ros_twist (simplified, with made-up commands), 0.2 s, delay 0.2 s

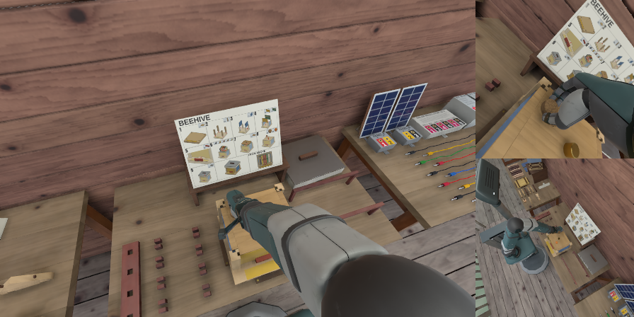R 57 515 194, 0 0 -100, 3 100 0, 27, tips 16 26 124, 22 69 126, 4 66 125. Base. Head 70 53. Camera -34 242 874, 21 57 -79, 94 -35 0

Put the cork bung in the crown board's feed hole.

twist: {linear: {x: 0.000, y: 0.005, z: 0.017}, angular: {x: 0.00, y: 0.00, z: 0.00}}
gripper: {position: 0.015}
thumb: {thumb_x: -0.013, thumb_y: -0.108, thumb_z: 0.030}
index: {index_x: 0.006, index_y: 0.071, index_z: 0.018}
middle: {middle_x: -0.002, middle_y: 0.034, middle_z: 0.010}
cmd_vel: {linear: {x: 0.000, y: 0.000}, angular: {z: 0.00}}
head: {pan: 0.00, tilt: 0.00}
